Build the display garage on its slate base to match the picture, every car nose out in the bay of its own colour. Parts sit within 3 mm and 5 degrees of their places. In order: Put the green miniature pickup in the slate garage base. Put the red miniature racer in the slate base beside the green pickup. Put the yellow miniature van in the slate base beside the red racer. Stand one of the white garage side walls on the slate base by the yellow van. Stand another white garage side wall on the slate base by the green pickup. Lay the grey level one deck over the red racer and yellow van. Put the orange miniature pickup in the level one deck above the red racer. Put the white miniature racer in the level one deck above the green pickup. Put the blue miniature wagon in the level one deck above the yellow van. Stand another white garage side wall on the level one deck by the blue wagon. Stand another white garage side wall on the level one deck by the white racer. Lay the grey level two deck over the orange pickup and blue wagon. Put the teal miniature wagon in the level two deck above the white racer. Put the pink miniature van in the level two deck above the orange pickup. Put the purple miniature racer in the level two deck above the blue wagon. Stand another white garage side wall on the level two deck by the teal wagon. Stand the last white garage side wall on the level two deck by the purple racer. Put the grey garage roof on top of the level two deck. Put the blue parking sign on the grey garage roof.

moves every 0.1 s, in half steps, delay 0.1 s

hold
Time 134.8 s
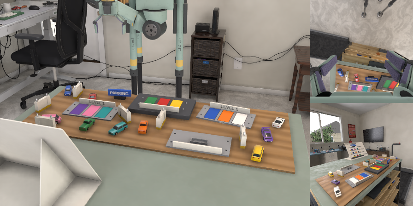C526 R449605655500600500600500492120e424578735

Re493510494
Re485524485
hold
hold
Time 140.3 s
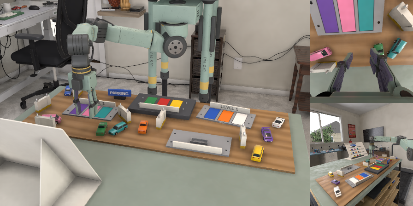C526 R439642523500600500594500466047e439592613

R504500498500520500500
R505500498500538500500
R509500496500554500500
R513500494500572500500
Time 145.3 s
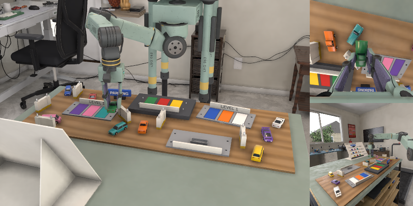C526 R468635532499600499401499513028e441582620

R586506595502514499500e497486558
R585516594504512498500e494502546
R582522593503512497500e488526536
R574528583501512497500e489528529
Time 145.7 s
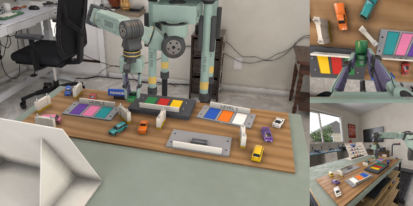C526 R485637552499600500403499522028e439582631

R560528567502510499500e494512522
R544524546502508499500
R528518529
R513510514501502497500
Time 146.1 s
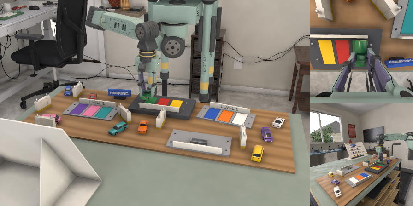C526 R495641563499600499404499528028e439583634

hold
hold
hold
hold
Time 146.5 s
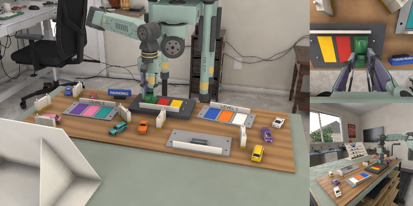C526 R497643565500600500404500529028e439584634

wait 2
R500510500500498500500
R503518501500496500500
R503524501500494500500
R500524500
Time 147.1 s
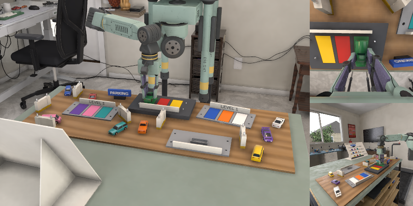C526 R497646565500600500404500527028e438585634

R500518500
R500510500
hold
R500504500500500500510
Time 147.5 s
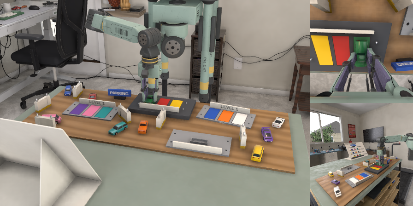C526 R497648565500600500404500526028e438586633

hold
R500502500
hold
hold
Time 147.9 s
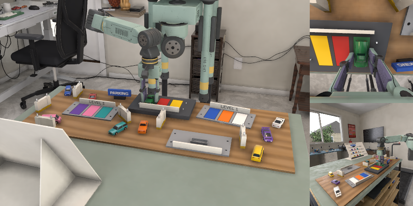C526 R497648565500600500404500526038e438586633

hold
R500484500
R500466500500500500509
R500456500
R496458502
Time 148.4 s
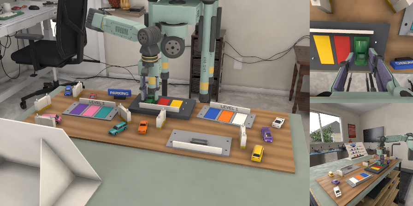C526 R497645565500600500404500526038e438585634

R481472506500496500500
R461488511500494500500
R436496518500490500500
R415498525502486499500
